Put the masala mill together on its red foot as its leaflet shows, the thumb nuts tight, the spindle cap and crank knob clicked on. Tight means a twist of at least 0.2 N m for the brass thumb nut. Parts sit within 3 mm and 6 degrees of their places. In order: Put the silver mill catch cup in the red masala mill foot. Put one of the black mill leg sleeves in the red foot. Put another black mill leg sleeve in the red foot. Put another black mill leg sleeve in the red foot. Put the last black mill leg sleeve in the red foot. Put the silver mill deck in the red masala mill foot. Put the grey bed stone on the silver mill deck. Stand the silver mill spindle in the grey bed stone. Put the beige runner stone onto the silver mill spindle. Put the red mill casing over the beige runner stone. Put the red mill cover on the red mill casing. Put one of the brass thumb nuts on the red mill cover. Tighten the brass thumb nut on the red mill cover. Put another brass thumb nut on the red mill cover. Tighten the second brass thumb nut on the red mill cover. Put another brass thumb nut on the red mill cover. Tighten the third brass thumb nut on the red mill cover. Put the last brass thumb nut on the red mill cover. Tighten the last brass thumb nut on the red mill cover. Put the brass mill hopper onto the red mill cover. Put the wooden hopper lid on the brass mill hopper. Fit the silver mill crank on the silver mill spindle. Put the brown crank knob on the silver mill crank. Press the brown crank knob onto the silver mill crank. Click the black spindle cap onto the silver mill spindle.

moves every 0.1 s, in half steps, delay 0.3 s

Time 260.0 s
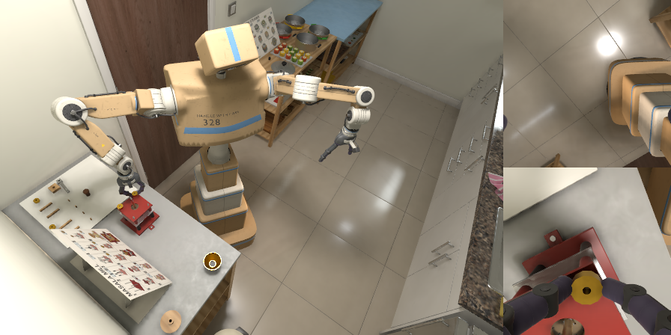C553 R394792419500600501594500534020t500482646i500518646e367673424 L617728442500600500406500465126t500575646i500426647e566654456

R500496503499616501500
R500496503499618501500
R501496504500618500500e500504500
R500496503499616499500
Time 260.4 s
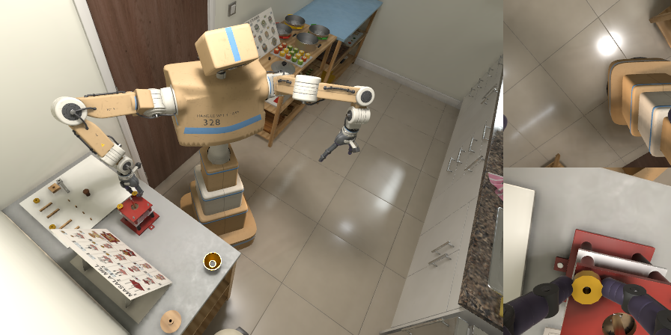C553 R394792419500600500587500450019t500482646i500518646e367673425 L617728442500600500406500465126t500575646i500426647e566654456

R500496503500616500500
R501496504500610500500e500502497
R501496504500568500500
hold
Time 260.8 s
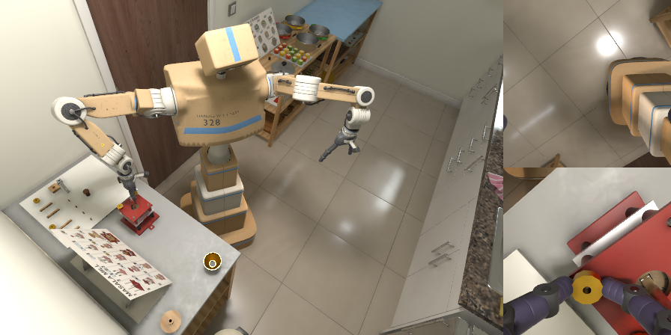C553 R394792419500600500516500401019t500482646i500517646e366674425 L617728442500600500406500465126t500575646i500426647e566654456

hold
R500496503499500501500
hold
R500496503500500500500
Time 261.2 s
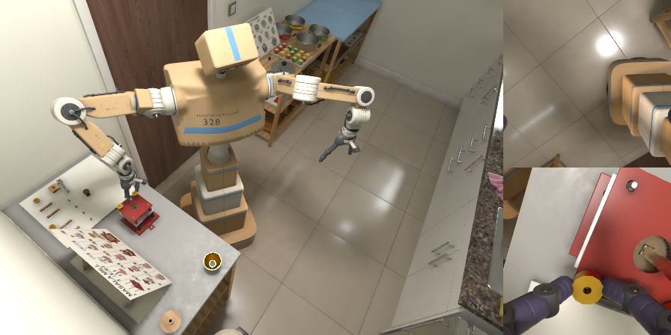C553 R394792419500600500475500403019t500482646i500518646e366674425 L617728442500600500406500465126t500575646i500426647e566654456

hold
hold
R500496503500494500500t500508498i500488496
R501496504500482500500t500503499i500496499
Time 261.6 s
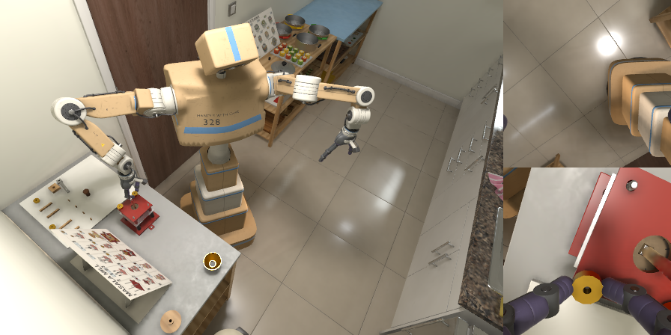C553 R394792419500600500475500403019t500482646i500518646e366675425 L617728442500600500406500465126t500575646i500426647e566654456

R501496504500444500500t500499500i500501500
R500496503500404500500t500497500i500503500
R500496503500386500500e504494496
R500496503500384500500
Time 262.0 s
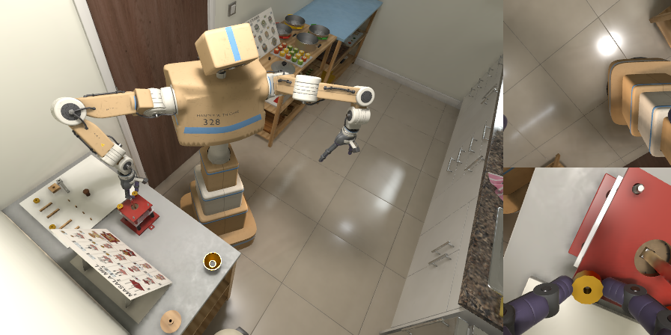C553 R394792419500600500486500401020t500481646i500518647e366675425 L617728442500600500406500465126t500575646i500426647e566654456

R501496501500382500500
R501498501500382500500e504494493
R500498503500384500500
R500496503500384500500
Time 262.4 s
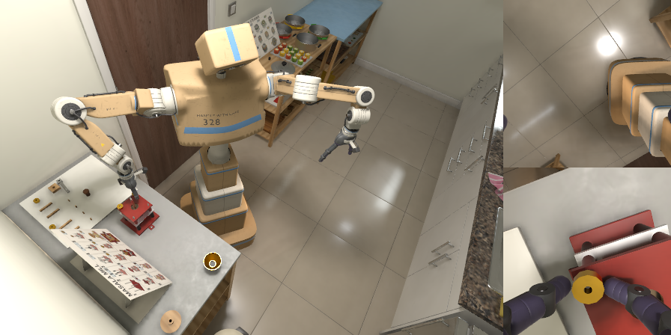C553 R394792419500600500565500424026t500479646i500521647e366674425 L617728442500600500406500465126t500575646i500426647e566654456

R500496503500386500500e506496494
R501496504500382500500
R503496503500382500500t500499500
R500496503500386500500i500501500e507496493
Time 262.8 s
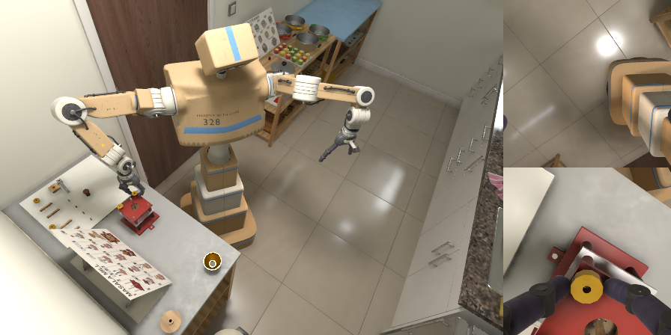C553 R394792418500600500600500502026t500479646i500521647e367673424 L617728442500600500406500465126t500575646i500426647e566654456

R500498503500382500500
R500498503500392500500
R500496503499432499500e507498496
R500496503499476499500
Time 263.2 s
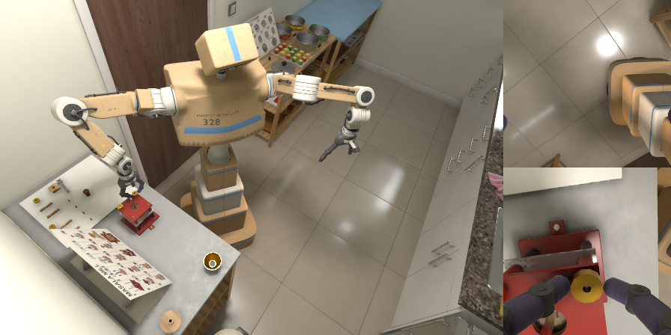C553 R394792419500600501562499578027t500478646i500521647e368673423 L617728442500600500406500465126t500575646i500426647e566654456

hold
hold
R501496504500506500500t500505500i500495500
R501496504500518500500
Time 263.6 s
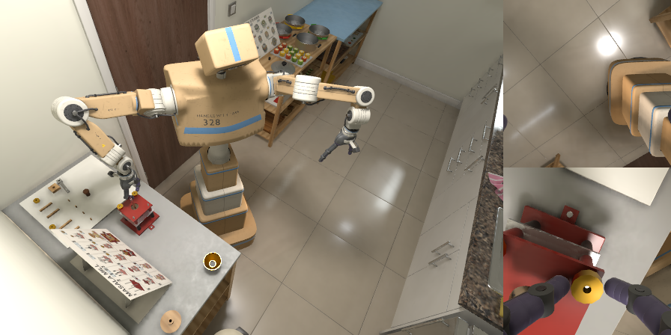C553 R394792419501600501525499597028t500478646i500522647e369672423 L617728442500600500406500465126t500575646i500426647e566654456

R500498503499558501500t500505500i500495500
R500498503500596500500t500502499i500496499
R500498503500612500500t500506497i500490496e496502501
R500498503500616500500t500510496i500484494
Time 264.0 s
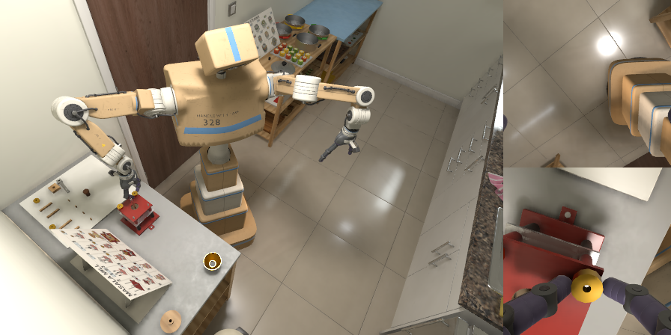C553 R394792419501600500537499593023t500480646i500520647e369672423 L617728442500600500406500465126t500575646i500426647e566654456

R500498503500618500500t500511496i500483493
R500496503500618500500t500511496e500502500
R501496504500616500500i500484494
R501496504500618500500
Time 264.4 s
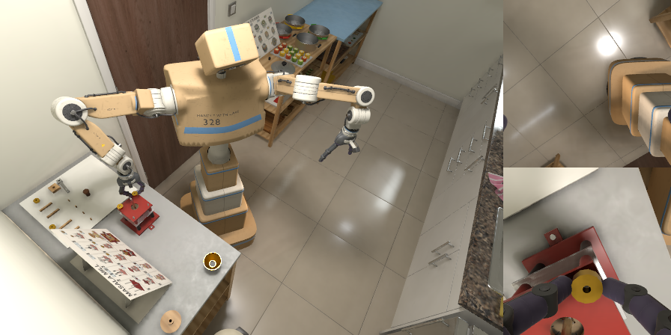C553 R394792418501600500594499534021t500481646i500518646e367673424 L617728442500600500406500465126t500575646i500426647e566654456

R501496504500614500500e499504501
R501496504500616500500
R501496504500616500500
R501496504500618500500e497500500
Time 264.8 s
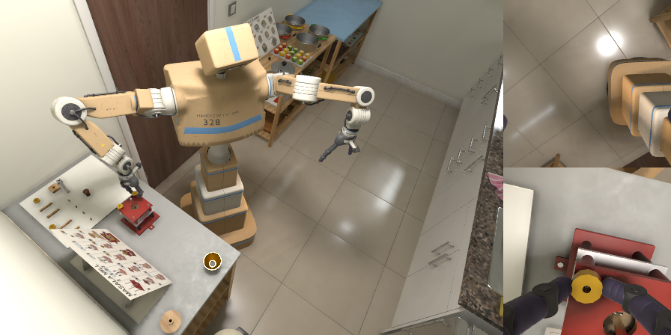C553 R394792418500600500586500449021t500481646i500518646e366674425 L617728442500600500406500465126t500575646i500426647e566654456

R501496504500618500500
R501498504500610500500
R501496504500566500500
R503496503500524500500
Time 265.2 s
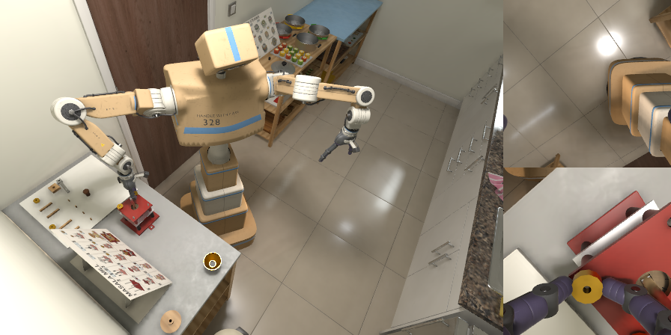C553 R394792419500600500516500401021t500481646i500518646e366674425 L617728442500600500406500465126t500575646i500426647e566654456

hold
hold
hold
R500496503499494499500t500505498i500492497
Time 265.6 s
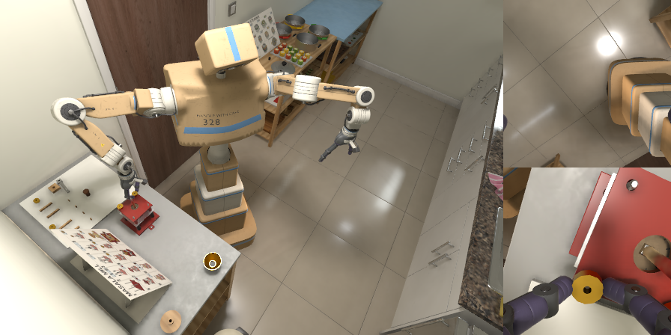C553 R394792419500600500475500403020t500481645i500518646e365675426 L617728442500600500406500465126t500575646i500426647e566654456

R500496503499480499500t500501500i500499500e506498497
R503496503500442500500t500498500i500502500
R503496503500406500500t500498500i500502500
R500498503500388500500e507498493
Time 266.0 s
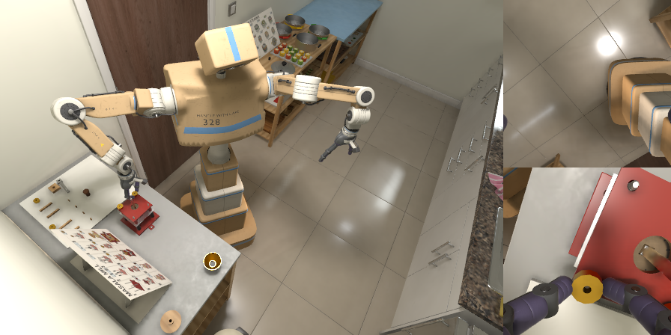C553 R394792419500600500478500402021t500481646i500519646e365675426 L617728442500600500406500465126t500575646i500426647e566654456

R497498503499384501500
R499496501499384501500
R500496503500384500500i500501500e506498494
R501496504500386500500
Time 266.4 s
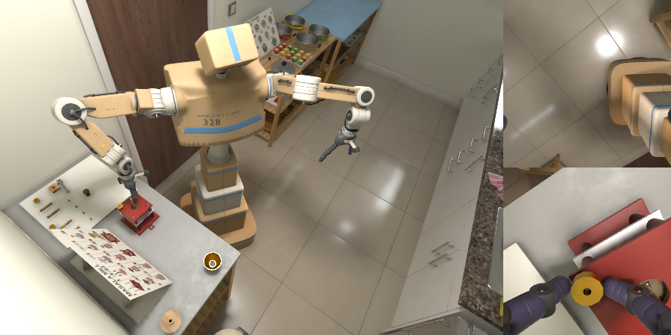C553 R395792419500600500547500412025t500479646i500521647e366674425 L617728442500600500406500465126t500575646i500426647e566654456

R500496503500384500500t500499500
R501496501500384500500e507496493
R500498503500382500500
R501498504500384500500
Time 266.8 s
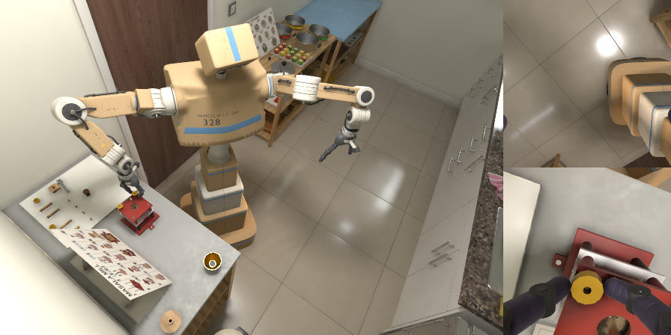C553 R394792419500600500598500480026t500479646i500521647e367674424 L617728442500600500406500465126t500575646i500426647e566654456

R500496503500384500500e510496490
R500496503500384500500
R500496503500392500500
R501496504500434500500
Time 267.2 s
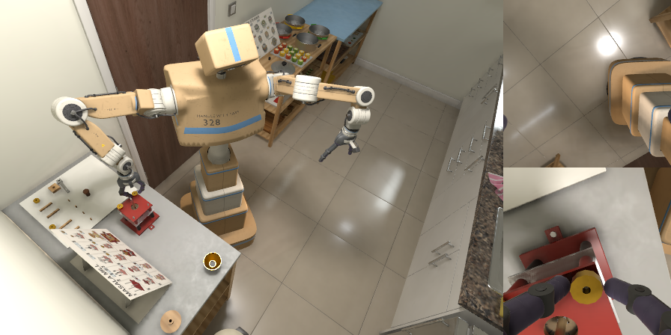C553 R395792419501600500577499563027t500478646i500522647e367673424 L617728442500600500406500465126t500575646i500426647e566654456

hold
R500498503
hold
Rt500504500i500495500
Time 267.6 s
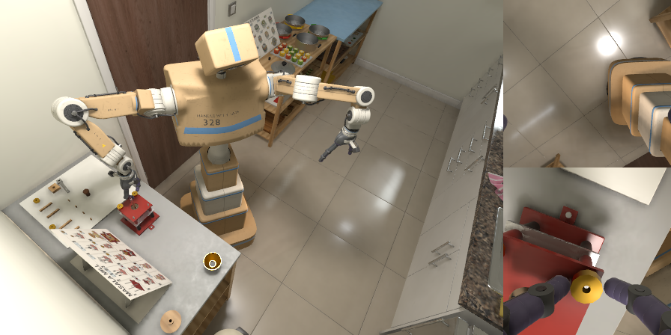C553 R394792419500600501526499597027t500478646i500522647e368672423 L617728442500600500406500465126t500575646i500426647e566654456

R501496501499506501500
R501496501499518501500t500504500i500495500
R501496504500556500500t500502499i500496498
R501496504499594499500t500506498i500489496e499500501
R500498503500612500500t500510496i500484493
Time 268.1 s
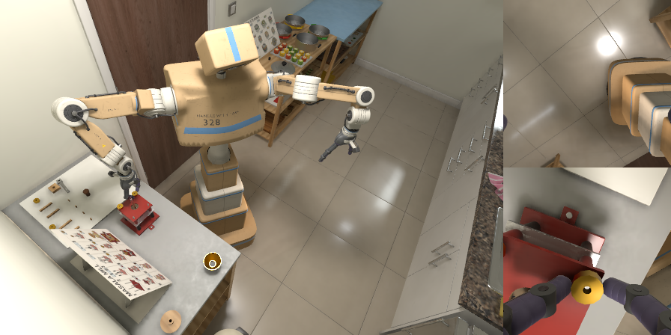C553 R394792419500600501527499596023t500480646i500520647e368673423 L617728442500600500406500465126t500575646i500426647e566654456

R500498503500616500500t500511496
R500496503500618500500t500511496i500485494e497502503
R500496503500618500500i500485495
R500496503500616500500
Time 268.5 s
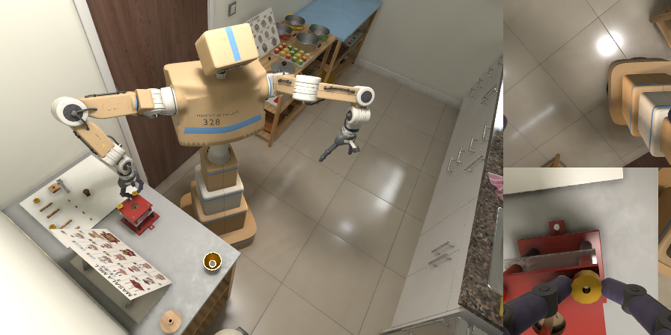C553 R394792419500600500577499564020t500481646i500517646e368673423 L617728442500600500406500465126t500575646i500426647e566654456

R500496503500618500500e499502501
R500498503500618500500
R500496503500614500500
R501496504500616500500e499504501
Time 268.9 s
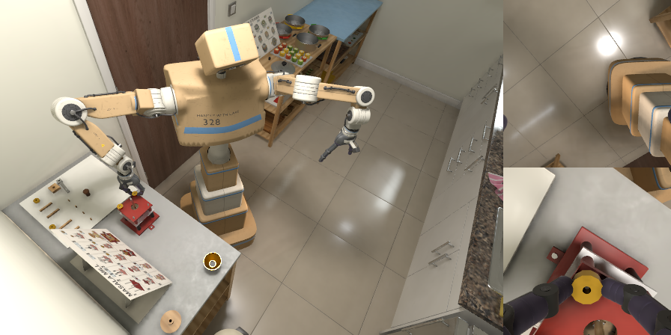C553 R394792419501600500598500481019t500482645i500517646e366674424 L617728442500600500406500465126t500575646i500426647e566654456

R501498504499618501500
R500496503500618500500
R500496503500608500500e500502500
R501498504500568500500
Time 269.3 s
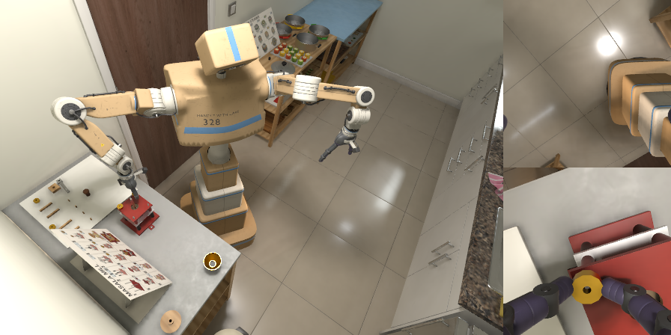C553 R394792419500600500547500412019t500482645i500517646e366674425 L617728442500600500406500465126t500575646i500426647e566654456

R501496504500524500500
hold
hold
hold
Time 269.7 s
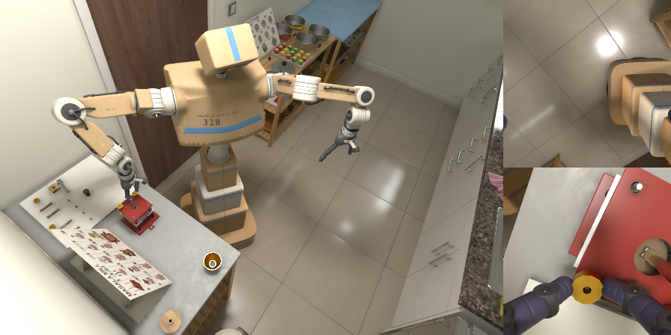C553 R394792419500600500477500403019t500482645i500517646e365675425 L617728442500600500406500465126t500575646i500426647e566654456

hold
R500498503500494500500t500505498i500492497
R500498503500482500500t500499500i500499500
R501496504500444500500t500498500i500502500
R500496503500404500500t500498500i500502500e506496494
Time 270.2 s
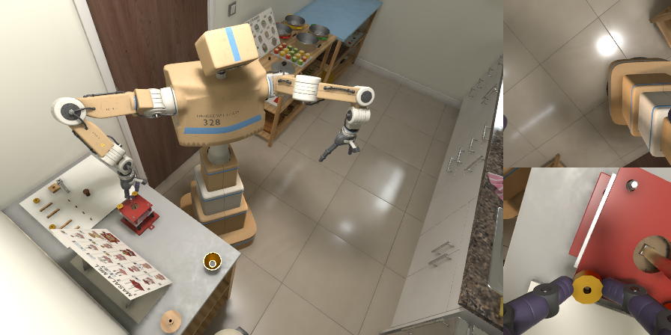C553 R394792419500600500476500403019t500482645i500518646e365675426 L617728442500600500406500465126t500575646i500426647e566654456

R500498503500388500500
R500498503500384500500
R501496501500382500500e504494493
R501496501499382499500i500501500
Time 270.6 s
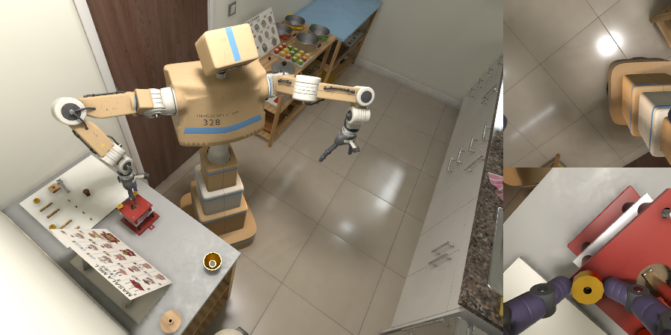C553 R394792419500600500526500404025t500479646i500521647e366675425 L617728442500600500406500465126t500575646i500426647e566654456

R500496503500386500500
R500496503499384501500e507496493
R500496503500384500500
R500498503500384500500
